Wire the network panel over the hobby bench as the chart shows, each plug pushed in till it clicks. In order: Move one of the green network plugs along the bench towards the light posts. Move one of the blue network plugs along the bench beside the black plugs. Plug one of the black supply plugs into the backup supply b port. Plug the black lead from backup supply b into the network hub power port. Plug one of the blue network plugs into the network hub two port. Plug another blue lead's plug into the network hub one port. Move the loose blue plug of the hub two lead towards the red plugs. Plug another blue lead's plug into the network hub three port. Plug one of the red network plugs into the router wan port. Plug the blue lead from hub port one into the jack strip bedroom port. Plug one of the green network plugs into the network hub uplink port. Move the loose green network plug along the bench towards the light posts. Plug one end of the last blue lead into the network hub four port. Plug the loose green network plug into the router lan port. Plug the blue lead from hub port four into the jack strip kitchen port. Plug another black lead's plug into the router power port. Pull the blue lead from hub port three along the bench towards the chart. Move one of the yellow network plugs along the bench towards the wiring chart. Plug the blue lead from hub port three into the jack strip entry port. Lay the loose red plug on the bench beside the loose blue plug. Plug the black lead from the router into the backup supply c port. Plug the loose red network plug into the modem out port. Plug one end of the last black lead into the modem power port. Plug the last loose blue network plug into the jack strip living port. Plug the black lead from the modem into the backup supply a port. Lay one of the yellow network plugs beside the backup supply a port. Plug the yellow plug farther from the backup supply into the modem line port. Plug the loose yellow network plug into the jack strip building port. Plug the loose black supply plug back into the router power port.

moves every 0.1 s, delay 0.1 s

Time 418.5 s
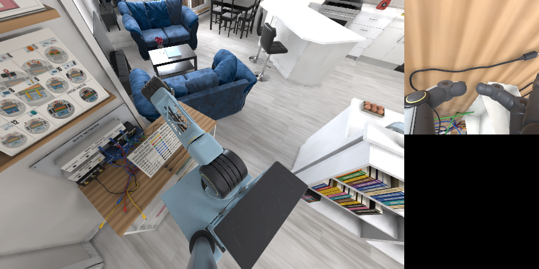C557 R428751452495592462593491465016t500479657i530623658m500518660r470625657e443611391

R503499500500498500500t500498500m500502500
R506498500500494500500m500503500
R511497500500488500500
R515497500500482501500
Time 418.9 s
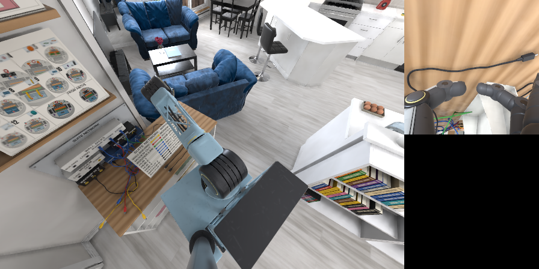C557 R429750452496592462595491469018t500478657i530623658m500519660r470625657e443611391

R520497500499475501500
R524497499499470501500
R525499497499468500500e486502489
R525500496499467500500e477505481
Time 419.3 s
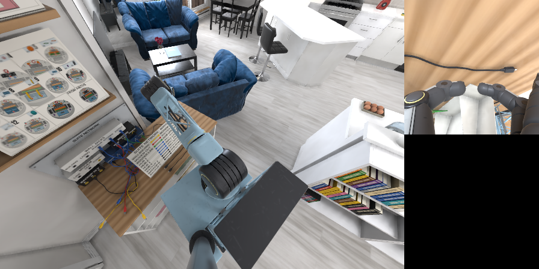C557 R439749452510592463599493510020t500477658i530623658m500521660r470625657e441611389

R523502494499466500500e473506477
R523503494499466499500e474504476
R523505493500466499500e472505474
R522505493500466499500e475502476
